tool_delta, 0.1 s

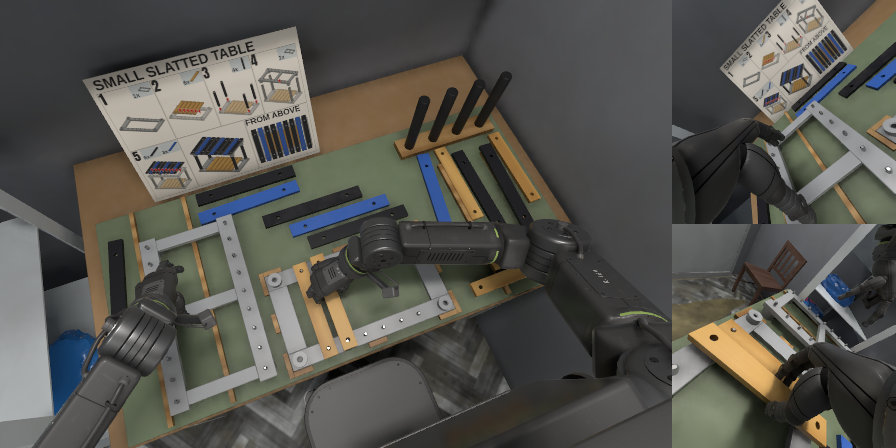R -1 789 174, 0 100 -1, -94 -1 -35, 24, tips 13 19 105, 21 56 106, 6 56 105, -9 36 47, -18 35 43. L -262 687 145, 0 100 0, 35 0 -94, 81, tips 13 11 103, 20 -89 104, 6 -89 105, -8 -34 55, -18 -33 50. Base. Camera 847, 2 92 38, 100 -2 0

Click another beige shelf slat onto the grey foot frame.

R500500505495499501485t503524493i498487496m499489496r500500500l500500500 L500500500t500500500i500500500r500500501l500500501 B500500500
